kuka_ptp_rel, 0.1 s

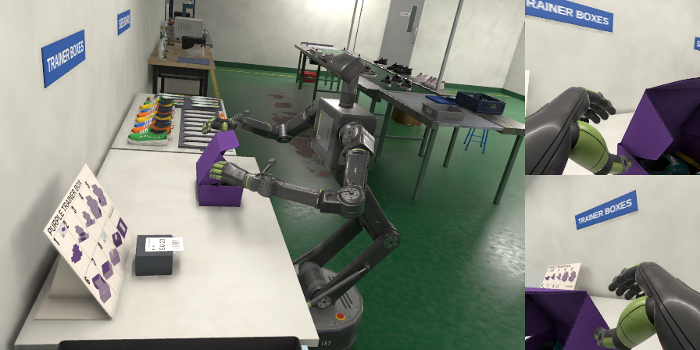R joints 23 46 -17 101 107 -29 -8, 547 -178 216, 27 86 -43, 82 3 58, 58, tips 15 10 124, 21 83 126, 4 84 125, -13 84 121, -27 85 109. L joints 36 59 -47 102 -37 11 141, 544 168 174, 29 -81 -51, -81 7 -58, 64, tips 15 -8 125, 21 -86 125, 4 -86 125, -12 -87 122, -27 -89 109. Torso joints 395. Base. Camera 781 1703 839, -23 -89 -39, -97 20 12

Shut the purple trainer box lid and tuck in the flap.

R: PTP_REL {A1 4.82, A2 2.95, A3 -4.20, A4 2.36, A5 -6.35, A6 1.62, A7 10.28}
R: GRIP(58.6)
R: SET_index({index_x -0.1, index_y 1.0, index_z -1.0})
L: PTP_REL {A1 4.94, A2 -0.41, A3 -4.34, A4 -2.26, A5 -2.43, A6 1.93, A7 1.36}
L: GRIP(72.2)
L: SET_thumb({thumb_x 0.4, thumb_y 1.8, thumb_z 0.0})
L: SET_index({index_x 0.0, index_y -2.8, index_z 0.0})
L: SET_middle({middle_x 0.0, middle_y -2.8, middle_z 0.0})
L: SET_ring({ring_x 0.0, ring_y -2.7, ring_z 0.0})
L: SET_little({little_x 0.0, little_y -2.2, little_z -0.3})
